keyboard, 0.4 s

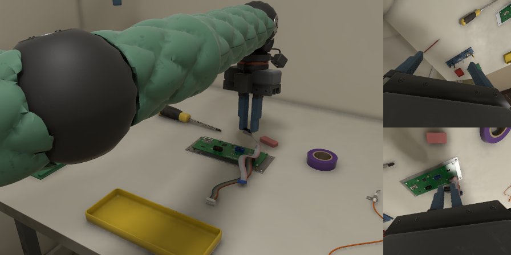R 120 348 708, -3 98 -18, 78 -9 -62, 16. L -192 121 996, 0 100 0, 17 0 -99, 110. Camera 431, 0 45 90, 100 1 0

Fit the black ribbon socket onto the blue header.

R> d4 f18 w3 k1 q6 j6 x16
